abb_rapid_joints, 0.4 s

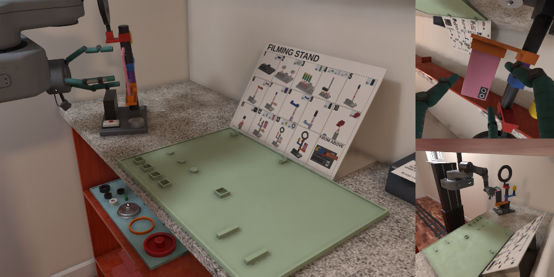R joints -13 -88 95 73 -98 126 71, 406 265 1087, 89 -44 6, 30 49 -82, 114. Torso joints 969. Camera -2 -810 1386, 52 74 -43, 82 -57 -1
MoveAbsJ [-13.1,-88.1,94.8,72.9,-98.2,126.2,70.6], vmax, fine, tool0;
g_MoveTo 113.7;
Set_torso [969.2];

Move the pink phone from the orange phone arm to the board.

MoveAbsJ [-8.4,-89.0,93.7,75.7,-100.3,123.7,73.1], vmax, fine, tool0;
